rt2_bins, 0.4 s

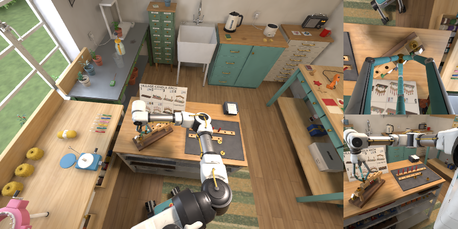R 584 -54 205, 0 0 -100, 83 55 0, 14, tips 0 -13 199, 11 7 199, -12 7 200. Base. Camera 56 -21 1174, 51 -23 -83, -40 -91 1

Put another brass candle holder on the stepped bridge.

0 128 127 123 122 119 128 254 128 128 128 128 128 128 128 128 128 128 128 128
